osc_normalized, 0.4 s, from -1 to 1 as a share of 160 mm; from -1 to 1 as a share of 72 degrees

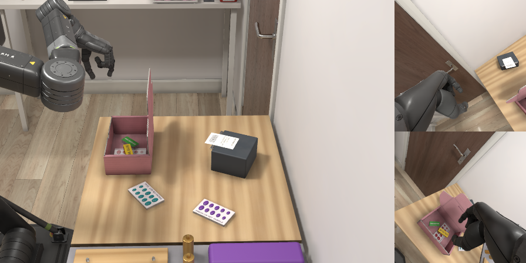R 353 28 274, 3 -10 -99, 96 26 1, 20, tips 15 23 125, 15 72 126, 6 43 74, -10 40 66, -22 39 59. L 504 251 436, 1 -1 -100, -100 -1 -1, 14, tips 15 -26 124, 15 -67 125, 6 -44 74, -10 -40 66, -21 -39 60. Base. Camera 580 -1336 1000, 3 82 -57, 100 -4 1

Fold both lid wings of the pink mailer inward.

[0.046, -0.041, -0.015, 0.005, 0.006, 0.000, 0.59, 0.000, 0.000, 0.000, 0.000, 0.000, 0.000, 0.000, 0.000, 0.000, 0.000, 0.000, 0.000, 0.000, 0.000, 0.000, 0.052, -0.049, -0.013, 0.005, 0.006, 0.000, 0.71, 0.000, 0.000, 0.000, 0.000, 0.000, 0.000, 0.000, 0.000, 0.000, 0.000, 0.000, 0.000, 0.000, 0.000, 0.000, -0.016, 0.009, -0.001]
